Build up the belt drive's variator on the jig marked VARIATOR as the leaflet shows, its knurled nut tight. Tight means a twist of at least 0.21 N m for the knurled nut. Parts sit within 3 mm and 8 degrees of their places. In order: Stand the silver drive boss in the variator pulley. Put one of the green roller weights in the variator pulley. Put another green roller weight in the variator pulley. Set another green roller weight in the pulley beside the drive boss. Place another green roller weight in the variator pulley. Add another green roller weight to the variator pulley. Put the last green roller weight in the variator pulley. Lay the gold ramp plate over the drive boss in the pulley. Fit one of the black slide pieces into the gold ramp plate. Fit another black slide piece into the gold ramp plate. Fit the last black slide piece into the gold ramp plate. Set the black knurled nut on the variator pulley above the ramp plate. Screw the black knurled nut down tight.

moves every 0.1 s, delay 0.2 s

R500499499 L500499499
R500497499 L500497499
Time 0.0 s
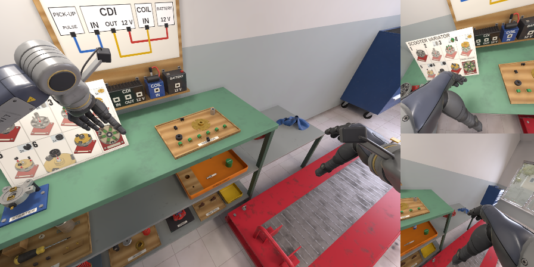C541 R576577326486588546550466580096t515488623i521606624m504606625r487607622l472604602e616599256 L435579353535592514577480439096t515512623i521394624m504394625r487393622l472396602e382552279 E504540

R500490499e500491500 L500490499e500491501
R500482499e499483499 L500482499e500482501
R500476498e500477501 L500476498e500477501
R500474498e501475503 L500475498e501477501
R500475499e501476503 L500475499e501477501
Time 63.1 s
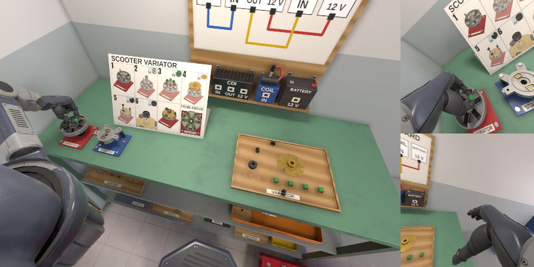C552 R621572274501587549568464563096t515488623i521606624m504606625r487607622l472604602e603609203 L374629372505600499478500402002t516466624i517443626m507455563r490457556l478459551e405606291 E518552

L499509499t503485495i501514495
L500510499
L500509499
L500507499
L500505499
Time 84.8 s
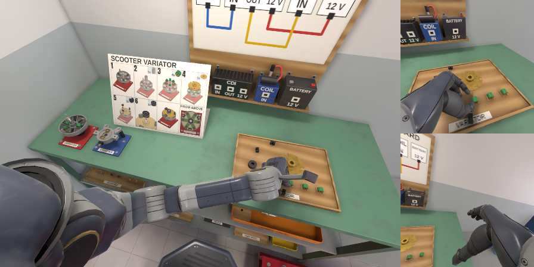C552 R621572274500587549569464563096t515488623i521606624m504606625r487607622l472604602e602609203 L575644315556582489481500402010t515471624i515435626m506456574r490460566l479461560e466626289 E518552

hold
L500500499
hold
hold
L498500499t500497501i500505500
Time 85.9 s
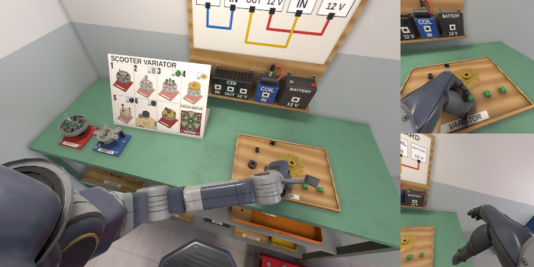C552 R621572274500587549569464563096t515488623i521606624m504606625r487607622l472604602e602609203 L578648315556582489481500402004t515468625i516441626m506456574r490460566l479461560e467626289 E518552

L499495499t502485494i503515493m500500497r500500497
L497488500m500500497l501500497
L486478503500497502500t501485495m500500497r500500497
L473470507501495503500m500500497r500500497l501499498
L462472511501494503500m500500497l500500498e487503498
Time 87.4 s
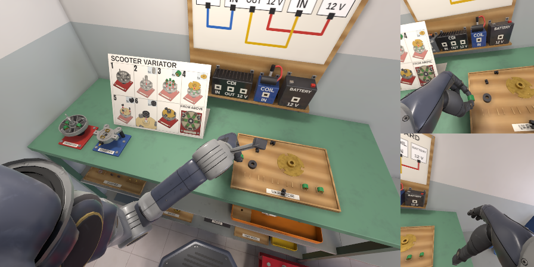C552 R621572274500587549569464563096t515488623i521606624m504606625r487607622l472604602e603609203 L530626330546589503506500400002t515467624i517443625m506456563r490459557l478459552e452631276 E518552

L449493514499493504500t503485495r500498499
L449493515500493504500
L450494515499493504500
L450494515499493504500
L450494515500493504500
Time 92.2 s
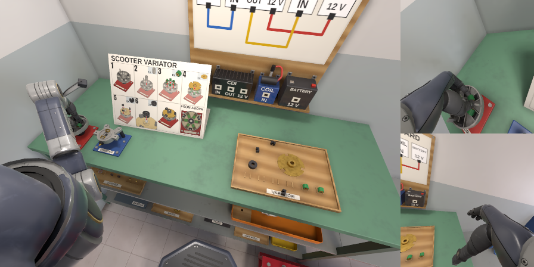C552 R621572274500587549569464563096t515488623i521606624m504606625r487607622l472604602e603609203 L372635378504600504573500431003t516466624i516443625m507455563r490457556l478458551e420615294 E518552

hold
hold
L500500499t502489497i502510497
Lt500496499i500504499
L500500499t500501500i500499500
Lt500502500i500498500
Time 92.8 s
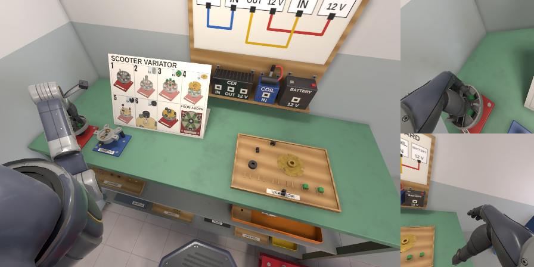C552 R621572274500587549569464563096t515488623i521606624m504606625r487607622l472604602e603609203 L372636378504600504573500431003t516466624i516442625m507455563r490457556l478458551e420616294 E518552

Lt500503500i500497500
Lt500503500i500497500
Lt500503500
Lt499501500i499497500m500502503r500502504l501502502
L500498499t499501500i499497500m500501503l500501503
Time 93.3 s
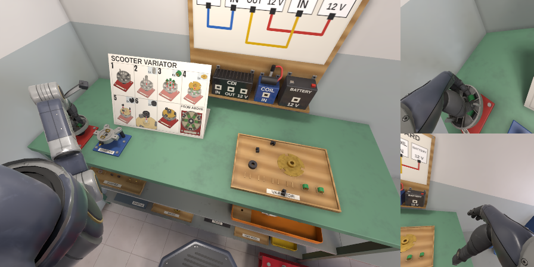C552 R621572274500587549569464563096t515488623i521606624m504606625r487607622l472604602e603609203 L372636378504600504573500431008t516470624i516439626m507455563r490457556l478458551e420616294 E518552

L500494499m500501508r500502507l501502506
L502488498m500500505r500501504l500501504
L510478496501502499500
L521471492502504498500m500500502r500500502l500500502
L534475488502506498500
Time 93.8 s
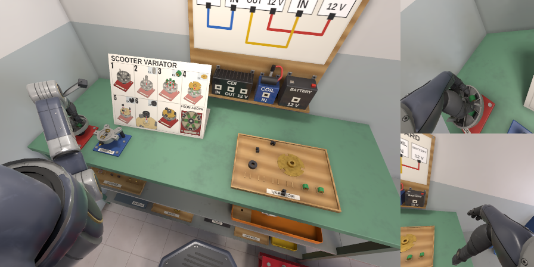C552 R621572274500587549569464563096t515488623i521606624m504606625r487607622l472604602e603609203 L372633378504600504573500431011t515471624i515435626m507457570r490459562l478461556e420615294 E518552

L544483484502507497500m500500502r500500502
L549488483502507497500m500500502r500500502l501500501
L551491483502507497500m499500502
L552494483502507496500m499500502l500500501e515512487
L551496483502507496500e514511487
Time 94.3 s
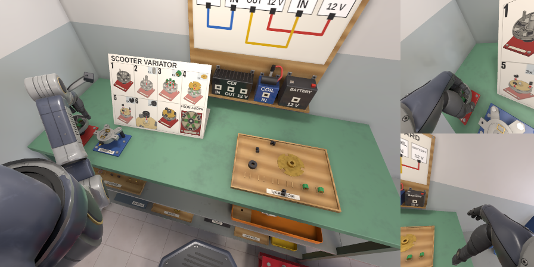C552 R621572274501587549569464563096t515488623i521606624m504606625r487607622l472604602e603609203 L392622372508599508565501424011t515472624i515435626m507457572r490459565l478461558e425620291 E518552

L551497482501507496500
L551498482501507496500
L551499483502507496500
L552500483502507496500
L551500483501507496500
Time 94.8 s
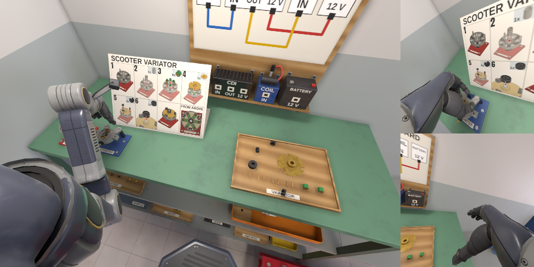C552 R621572274500587549569464563096t515488623i521606624m504606625r487607622l472604602e603609203 L421619363515598510555500416011t515472624i515435626m506457574r490459566l478461559e434626284 E518552

L550500483501507496500
L550500483501507496500
L551501484501508496500
L550502484501508496500
L550502483502507496500
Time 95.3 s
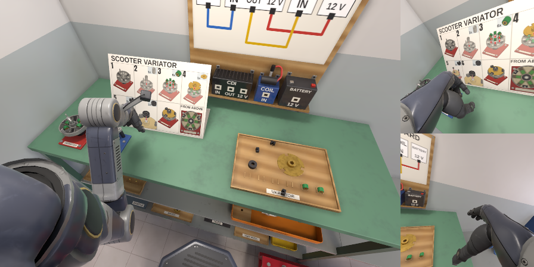C552 R621572274500587549569464563096t515488623i521606624m504606625r487607622l472604602e603609203 L450619354523597511543500410011t515472624i515435626m506457574r490459566l478461559e444631276 E518552

L550502483502507496500
L550502483501507496500
L549503484501507496500
L549503484501507496500e500500499
L550504484500507496500
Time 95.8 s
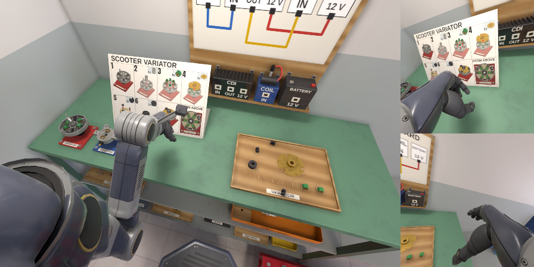C552 R621572274500587549569464563096t515488623i521606624m504606625r487607622l472604602e603609203 L479620345531595510530500405011t515472624i515435626m506457574r490459566l478461559e449632270 E518552

L549504484500507496500
L550504484501507496500
L550504484501507496500
L550505484501507495500
L549506484500507495500
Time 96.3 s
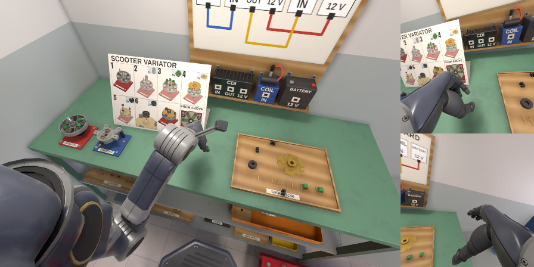C552 R621572274500587549569464563096t515488623i521606624m504606625r487607622l472604602e603609203 L507622336538592507517500401011t515472624i515435626m506457574r490459566l478461559e450632272 E518552

L549506484500507496500
L549506484500507496500
L549507484500507495500e513493521
L549507484500507495500
L549508485500507496500
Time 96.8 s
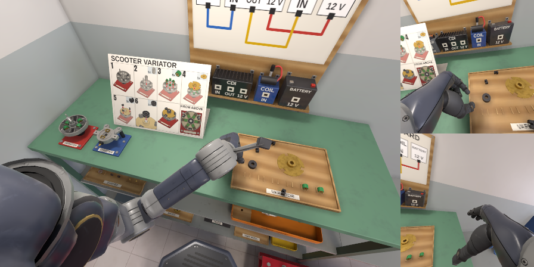C552 R621572274500587549569464563096t515488623i521606624m504606625r487607622l472604602e603609203 L536626327546589501504500400011t515472624i515435626m506457574r490459566l478461559e455630281 E518552

L549509485500507496500
L548510485500507495500
L547512485500507495500
L545514487500507496500e521490511
L541516488499506496500e520490509
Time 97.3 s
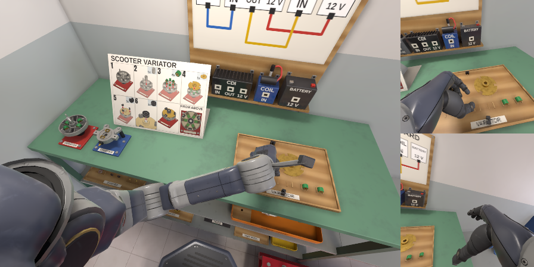C552 R621572274500587549569464563096t515488623i521606624m504606625r487607622l472604602e602609203 L564631318552585495490500400011t515472624i515435626m506457574r490459566l478461559e466625291 E518552

L529514492499504497500e514493504
L516511496500503498500
L506506499
hold
L498499500500500499500
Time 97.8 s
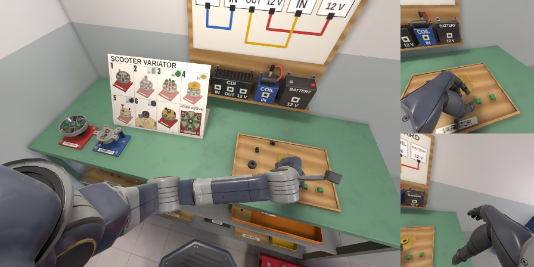C552 R621573274500587549569464563096t515488623i521606624m504606625r487607622l472604602e602609203 L584639313555582489481499402011t515472624i515435626m506457574r490459566l478461559e475621294 E518552

hold
hold
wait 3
L498500500
hold
hold
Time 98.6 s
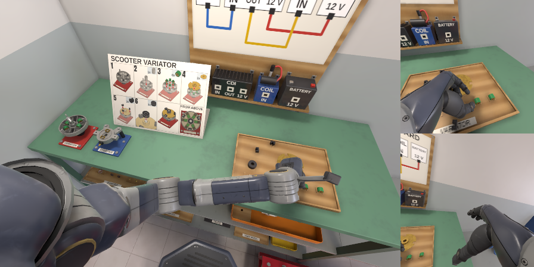C552 R621573274500587549569464563096t515488623i521606624m504606625r487607622l472604602e602609203 L584640313556582488480500402011t515472624i515435626m506457574r490459566l478461559e475622294 E518552

hold
L503505498
L508511497
L510514497
L510514498
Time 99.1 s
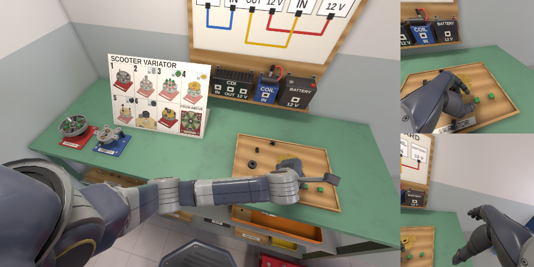C552 R621572274500587549569464563096t515488623i521606624m504606625r487607622l472604602e602609203 L586642312556582488480500402011t515472624i515435626m506457574r490459566l478461559e475622294 E518552

L507511498
L504506499
L501502499
hold
L499500499
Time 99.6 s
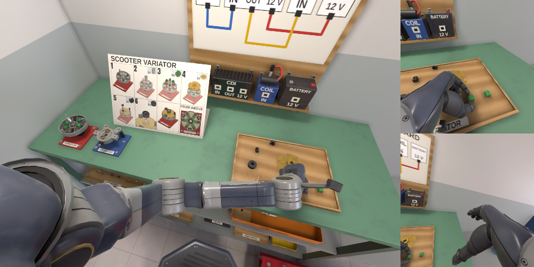C552 R621573274500587549569464563096t515488623i521606624m504606625r487607622l472604602e602609203 L590648312556582488480500402011t515472624i515435626m506457574r490459566l478461559e478621293 E518552

hold
Lt500496500i501506500
L499500500t500495500
Lt500495500i501507500
Lt500495500i501507500
Lt500499499i500503499
Lt500494498i500507497m500500499
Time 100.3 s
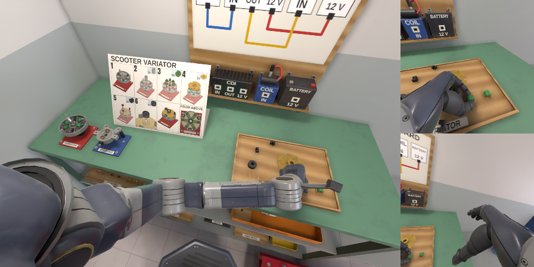C552 R621573274500587549569464563096t515488623i521606624m504606625r487607622l472604602e602609203 L590648312556582488480500402004t515468625i516440626m506457574r490459566l478461559e478621293 E518552

Lt501488496i502511495m501500497r500500497l501500497
Lt501484495i502514495
L499495499i502513495m500500497
L496489501500499500500m500500497r500500497l501500498
L484483509501495501500m500500497l500500498
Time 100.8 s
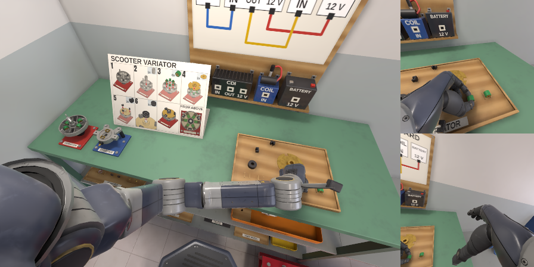C552 R621573274500587549569464563096t515488623i521606624m504606625r487607622l472604602e602609203 L590648312556582488480500402002t515467624i516443625m507457572r490459563l479461557e478621293 E518552

L470481518501491503500m500500497r499500497l500500498
L462483524500488503500m500500497r499500497l500500498e485504502
L459487527500487503500e484505502
L457490527500488504500m500500497r500499497l500499498e484506499
L457490526500488504500e484505497
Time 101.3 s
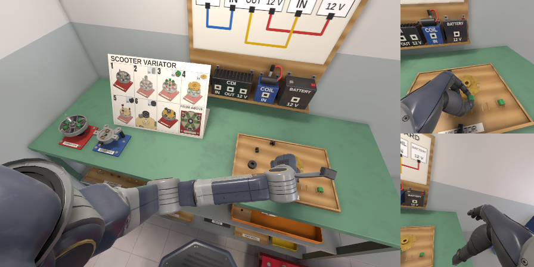C552 R621573274500587549569464563096t515488623i521606624m504606625r487607622l472604602e602609203 L579640319555584496493500400002t515466624i516443625m507456567r490459560l479460554e474622294 E518552

L456491526500487504500e485504497
L455491526500487504500t502486495m500499498r500499499l500499499
L455492525499487504500
L455492525499487503500
L455492524499487503500
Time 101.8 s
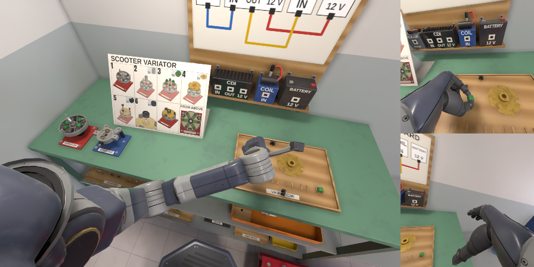C552 R621572274500587549569464563096t515488623i521606624m504606625r487607622l472604602e602609203 L555635335549587508517500401002t515466624i516443625m507456564r490458557l478459552e465625292 E518552

L455492523499488504500
L454493523499488504500e489501501
L454493522499487503500
L453493521499487503500
L453494520498487504500
